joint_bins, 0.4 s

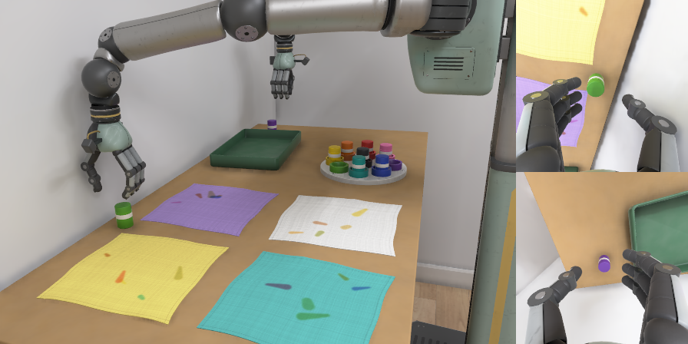R joints 110 36 -129 65 -72 26 27, 636 -390 161, 0 -1 -100, 0 100 -1, 61, tips 0 -40 145, 23 39 147, 0 38 147, -23 38 147. L joints 93 28 -135 26 -69 39 -71, 674 488 98, 3 1 -100, 97 23 3, 61, tips 0 40 145, 23 -39 146, 0 -38 147, -23 -38 147. Torso joints 749. Base. Camera -31 1188 443, 42 -84 -33, -90 -44 -4

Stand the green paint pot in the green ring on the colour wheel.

130 131 129 133 128 126 130 124 128 128 128 128 128 128 128 128 128 128 128 128 129 137 166 131 103 94 156 149 128 129 128 128 128 128 128 128 128 128 128 128 128 128 128 128
